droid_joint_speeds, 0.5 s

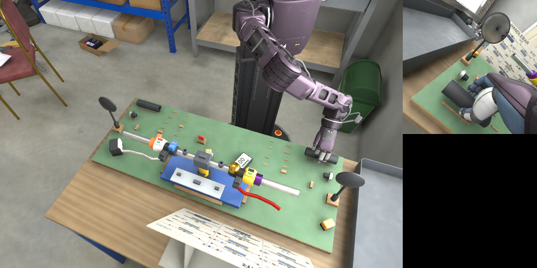R joints 93 -1 -124 93 61 -80 135, 489 50 895, 1 0 -100, 87 -49 1, 26, tips 13 20 104, 20 59 105, 5 59 105, -8 34 53, -18 33 48. Torso joints 704. Base. Camera 936 -408 1725, -59 4 -80, 13 99 -5

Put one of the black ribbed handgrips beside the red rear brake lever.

[0.22, 0.22, -0.11, -0.25, 0.18, 0.34, -0.47, 0.86, 0.000, 0.000, 0.000, 0.000, 0.000, 0.000, 0.000, 0.000, 0.000, 0.000, 0.000, -0.006, -0.001, -0.001, -0.006, 0.000, 0.000, 0.000, 0.000]
